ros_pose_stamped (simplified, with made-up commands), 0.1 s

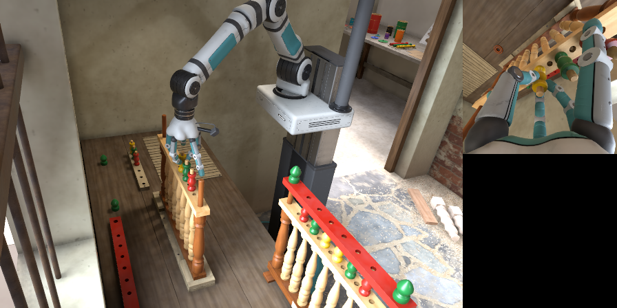R 604 273 354, 3 0 -100, 100 1 3, 15, tips 0 -15 146, 96 -31 142, 9 13 146, -9 13 146, -95 -31 143. Base. Camera 890 1251 1004, -36 -77 -52, -92 38 7
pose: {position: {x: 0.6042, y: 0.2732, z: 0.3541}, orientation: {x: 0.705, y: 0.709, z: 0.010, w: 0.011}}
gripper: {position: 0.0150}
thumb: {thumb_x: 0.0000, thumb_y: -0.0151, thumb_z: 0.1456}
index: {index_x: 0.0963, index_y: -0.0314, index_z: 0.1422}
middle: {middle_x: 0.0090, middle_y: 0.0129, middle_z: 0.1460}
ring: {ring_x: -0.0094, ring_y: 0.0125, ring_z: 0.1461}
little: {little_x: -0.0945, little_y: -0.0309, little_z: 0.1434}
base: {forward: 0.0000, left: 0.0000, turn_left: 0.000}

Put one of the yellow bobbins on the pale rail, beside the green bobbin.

pose: {position: {x: 0.6045, y: 0.2734, z: 0.3529}, orientation: {x: 0.706, y: 0.708, z: 0.008, w: 0.011}}
gripper: {position: 0.0004}
thumb: {thumb_x: 0.0000, thumb_y: -0.0061, thumb_z: 0.1406}
index: {index_x: 0.0960, index_y: -0.0312, index_z: 0.1424}
middle: {middle_x: 0.0030, middle_y: 0.0059, middle_z: 0.1410}
ring: {ring_x: -0.0033, ring_y: 0.0045, ring_z: 0.1411}
little: {little_x: -0.0975, little_y: -0.0319, little_z: 0.1414}
